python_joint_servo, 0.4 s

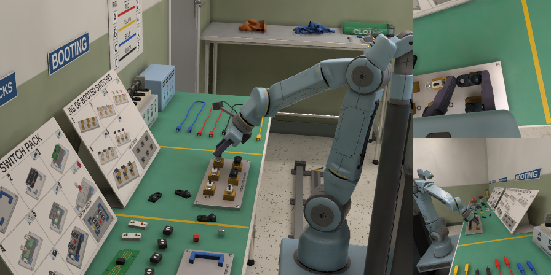R joints 17 -15 -9 136 28 30 118, 387 -107 67, 65 1 -76, 0 -100 0, 48. Torso joints 236. Base. Camera 195 1543 730, 13 -92 -36, -99 -15 2
arm.servo_j([0.299, -0.262, -0.152, 2.379, 0.488, 0.524, 2.061])
arm.gripper.move(0.048)
torso.move(0.236)
base.move(0.000, 0.000, 0.000)

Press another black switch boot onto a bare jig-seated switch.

arm.servo_j([0.299, -0.260, -0.153, 2.385, 0.495, 0.520, 2.060])
arm.gripper.move(0.039)
